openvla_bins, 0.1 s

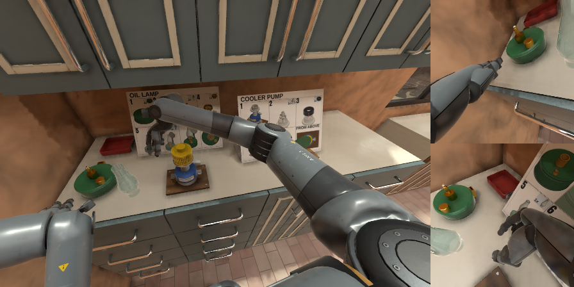R -254 35 616, -9 99 13, -67 -16 73, 20, tips 17 21 124, 26 72 125, 6 44 75, -13 40 67. L -410 250 421, -5 74 67, 84 39 -37, 29, tips 58 -103 74, 34 -145 95, 6 -153 101, -22 -144 97. Base. Head -17 41. Camera 529, 0 -75 -66

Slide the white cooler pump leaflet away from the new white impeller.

150 128 134 134 125 109 52 128 128 128 128 128 128 128 128 128 128 128 128 128 128 128 128 128 128 76 128 128 128 128 128 128 128 128 128 128 128 128 128 128 128 128 128
